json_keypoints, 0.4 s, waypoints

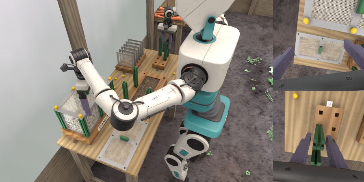R 403 -401 169, -1 0 -100, 100 9 -1, 38. L 450 400 307, 0 0 -100, 42 -91 0, 128. Base. Camera -82 867 1025, 37 -61 -70, -87 -48 -4
{"right": {"points": [403.4, -400.9, 289.3, 373.9, -403.5, 169.5, 431.4, -398.1, 169.2]}, "left": {"points": [449.8, 400.2, 427.3, 480.9, 332.9, 307.4, 418.8, 467.2, 307.2]}, "base": [0.0, 0.0, 0.000]}

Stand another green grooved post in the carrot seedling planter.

{"right": {"points": [403.5, -399.8, 285.8, 393.4, -400.7, 165.8, 413.3, -398.9, 165.8]}, "left": {"points": [449.7, 400.2, 427.5, 480.8, 332.9, 307.6, 418.7, 467.3, 307.4]}}
